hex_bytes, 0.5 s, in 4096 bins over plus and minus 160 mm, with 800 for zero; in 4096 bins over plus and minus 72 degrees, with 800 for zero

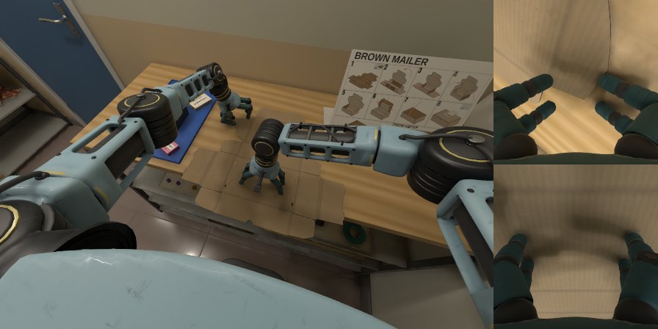R 51 551 284, 0 100 0, -96 0 29, 112, tips 18 -66 131, 19 67 131, -19 66 131, -19 -65 131. L -21 552 577, 44 90 6, -89 44 -12, 47, tips 19 32 115, 19 -32 116, -19 -32 116, -19 32 115. Base. Head 17 57. Camera 1425, 0 84 54, 100 0 0

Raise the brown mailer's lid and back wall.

80180480080080080017E8008008008008008008008008008008008008337847B1800800800938800800800800800800800800800800800800800800800800800
